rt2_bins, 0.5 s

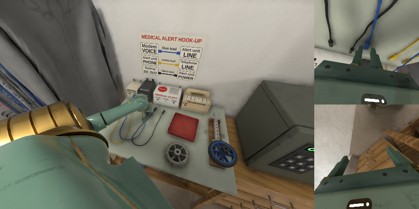R 374 -319 775, 0 0 -100, 0 100 0, 110. L 440 508 832, 41 30 -86, -60 80 0, 23. Base. Head 47 43. Camera 112 60 1411, 50 53 -68, 73 -69 0

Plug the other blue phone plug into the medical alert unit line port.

0 128 128 128 128 128 128 0 129 128 115 127 129 126 202 128 128 128 128 128
